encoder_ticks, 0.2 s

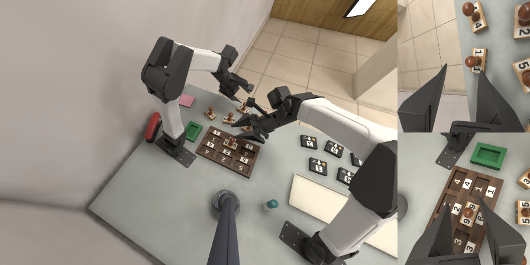R joints 49 25 89 56 45 103, 221 114 937, -45 55 -70, 77 64 1, 46. L joints 2 1 119 29 65 80, 425 178 912, 45 -44 -78, -81 17 -56, 51. Camera -106 41 1430, 41 31 -86, 60 -80 0
2606,2334,3063,2682,2562,3218,46,2066,2063,3404,2376,2785,2962,51

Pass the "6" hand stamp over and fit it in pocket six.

done
